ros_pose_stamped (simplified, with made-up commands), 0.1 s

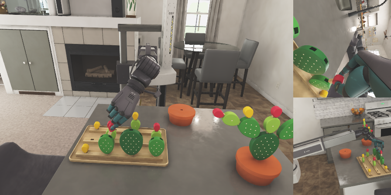R 877 -222 148, -10 -58 -81, 98 -17 1, 0, tips 16 33 122, 17 61 122, 7 33 70, -8 29 65, -17 31 57. Base. Camera 1416 -187 507, -89 12 -43, 13 99 2
pose: {position: {x: 0.8774, y: -0.2221, z: 0.1476}, orientation: {x: 0.729, y: 0.610, z: -0.237, w: 0.203}}
gripper: {position: 0.0000}
thumb: {thumb_x: 0.0157, thumb_y: 0.0330, thumb_z: 0.1217}
index: {index_x: 0.0165, index_y: 0.0608, index_z: 0.1221}
middle: {middle_x: 0.0067, middle_y: 0.0325, middle_z: 0.0704}
ring: {ring_x: -0.0076, ring_y: 0.0288, ring_z: 0.0648}
little: {little_x: -0.0170, little_y: 0.0310, little_z: 0.0570}
base: {forward: 0.0000, left: 0.0000, turn_left: 0.000}

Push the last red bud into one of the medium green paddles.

pose: {position: {x: 0.8783, y: -0.2172, z: 0.1449}, orientation: {x: 0.726, y: 0.602, z: -0.252, w: 0.217}}
thumb: {thumb_x: 0.0172, thumb_y: 0.0463, thumb_z: 0.1167}
index: {index_x: 0.0179, index_y: 0.0491, index_z: 0.1193}
middle: {middle_x: 0.0067, middle_y: 0.0326, middle_z: 0.0704}
ring: {ring_x: -0.0077, ring_y: 0.0290, ring_z: 0.0638}
little: {little_x: -0.0162, little_y: 0.0302, little_z: 0.0582}
base: {forward: 0.0000, left: -0.0001, turn_left: 0.000}
